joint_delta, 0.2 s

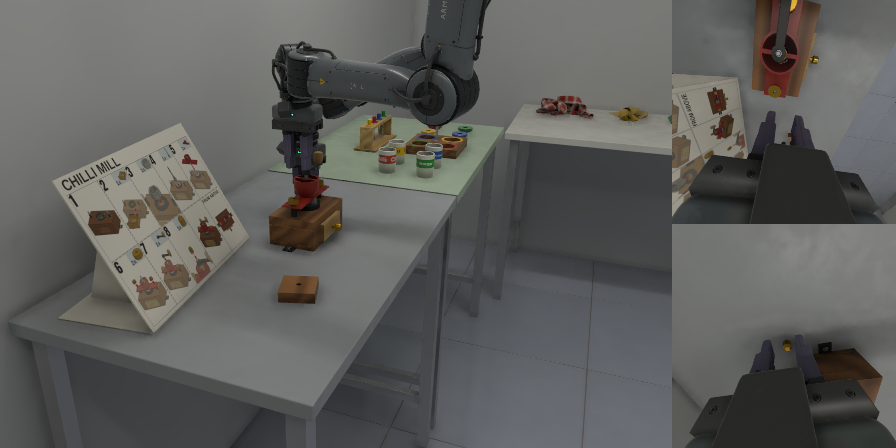R joints 19 -5 -14 49 2 -68 101, 491 -127 55, 0 -1 -100, -100 -4 0, 32. L joints -2 -5 -12 97 -35 -98 -41, 392 94 202, 0 -1 -100, -100 -3 0, 25. Torso joints 742. Base. Camera -202 1199 581, 38 -84 -38, -91 -42 0

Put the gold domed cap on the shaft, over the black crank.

R510491473483490505538500 L453507594542471513431500 B500500500
